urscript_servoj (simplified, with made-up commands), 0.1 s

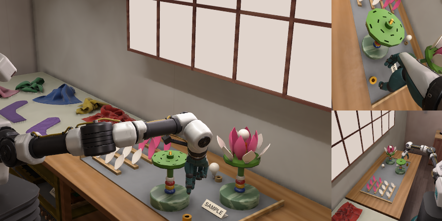R joints 0 110 66 131 -76 -53, 391 -648 136, -25 -8 -97, 85 47 -26, 54, tips 15 12 124, 24 81 125, 6 82 125, -10 40 66, -22 39 59. Torso joints 190. Base. Camera -834 -1403 915, 77 54 -33, 58 -82 1
servoj([0.0061, 1.9139, 1.1440, 2.2940, -1.3346, -0.9261])
rq_move(111)
set_thumb([0.015, 0.012, 0.124])
set_index([0.024, 0.081, 0.125])
set_middle([0.006, 0.082, 0.125])
set_ring([-0.010, 0.040, 0.066])
set_little([-0.022, 0.039, 0.059])
set_torso([0.190])
set_base([0.000, 0.000, 0.0000])

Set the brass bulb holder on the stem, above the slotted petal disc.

servoj([-0.1051, 1.9060, 1.0360, 2.4320, -1.4027, -1.3494])
rq_move(109)
set_index([0.024, 0.082, 0.125])
set_little([-0.021, 0.039, 0.059])
set_base([0.000, 0.000, -0.0002])
